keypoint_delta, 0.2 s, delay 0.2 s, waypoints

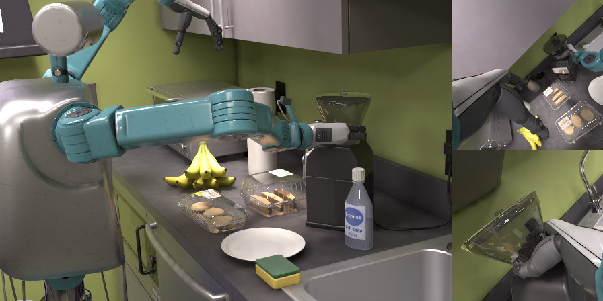R 282 386 1598, 48 20 85, 87 -1 -49, 59, tips 16 12 124, 20 89 125, 5 84 125. L -81 166 1670, 0 100 0, -92 0 -40, 96, tips 15 12 123, 21 -106 124, 4 -106 125. Camera 632, -1 26 97, 100 5 0

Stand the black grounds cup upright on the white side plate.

R537498489402502494392502565t501522497i501488501m500490498 L500500500
